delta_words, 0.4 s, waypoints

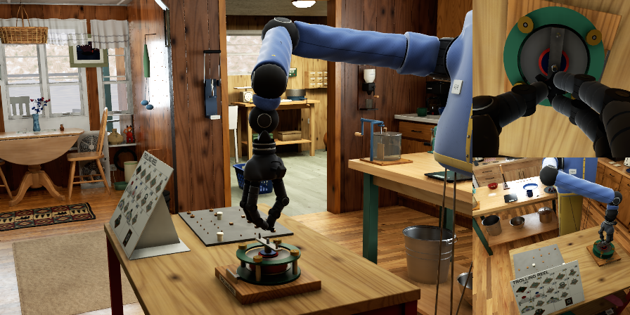R 65 390 1327, 0 100 0, -89 0 -46, 4, tips 0 -15 176, 15 12 177, -15 12 177. Base. Camera 1396, 0 17 99, 100 3 0

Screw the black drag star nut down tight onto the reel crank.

R right 7 down 17 near 16 tipnear 1 ccw 1 close 4t500508497i500496499m500495499 B500500501
